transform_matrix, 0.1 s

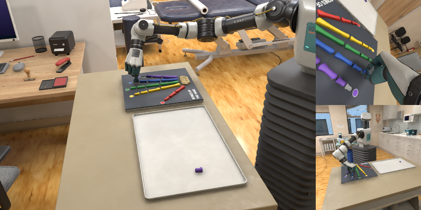R 454 -634 840, 13 -13 -98, 68 73 0, 0, tips 15 36 124, 17 55 126, 6 45 62, -10 42 56, -22 41 51. Base. Camera 1148 429 1458, -52 -68 -52, -77 63 -6
matrix: -0.719 0.682 0.130 0.454 0.670 0.731 -0.128 -0.634 -0.182 -0.005 -0.983 0.840; gripper: 0.000; thumb: 0.015 0.036 0.124; index: 0.017 0.055 0.126; middle: 0.006 0.045 0.062; ring: -0.010 0.042 0.056; little: -0.022 0.041 0.051
base: 0.000 0.000 0.000

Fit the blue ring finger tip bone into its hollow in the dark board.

matrix: -0.719 0.683 0.130 0.454 0.671 0.731 -0.128 -0.632 -0.183 -0.005 -0.983 0.840; thumb: 0.017 0.047 0.121; index: 0.018 0.044 0.122; ring: -0.011 0.042 0.057; little: -0.021 0.041 0.051
